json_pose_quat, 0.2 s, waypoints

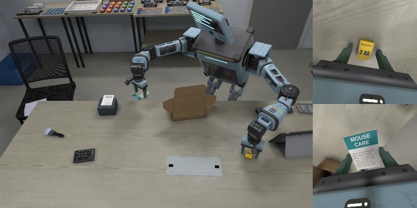R 626 -321 151, 0 -1 -100, -14 -99 1, 75. L 598 442 16, 0 1 -100, 12 -99 -1, 65. Base. Camera 1544 567 1169, -58 -48 -66, -59 80 -6
{"right": {"position": [0.626, -0.321, 0.151], "rotation": [0.004, 0.998, -0.068, -0.002], "gripper": 0.075}, "left": {"position": [0.598, 0.442, 0.016], "rotation": [0.004, -0.998, -0.060, 0.001], "gripper": 0.065}, "base": [0.000, 0.000, 0.000]}

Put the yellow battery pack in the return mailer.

{"right": {"position": [0.626, -0.322, 0.151], "gripper": 0.065}, "left": {"gripper": 0.025}}
